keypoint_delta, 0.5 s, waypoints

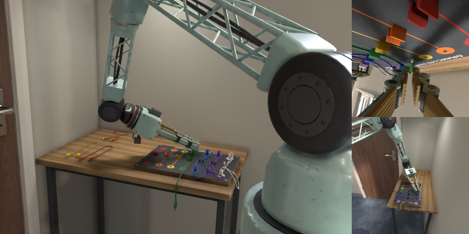R 79 429 1224, 88 45 17, -19 -1 98, 9. Base. Camera 1284, 1 25 97, 100 -3 0

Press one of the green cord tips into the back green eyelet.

R495521501505485507509485490 B500500500
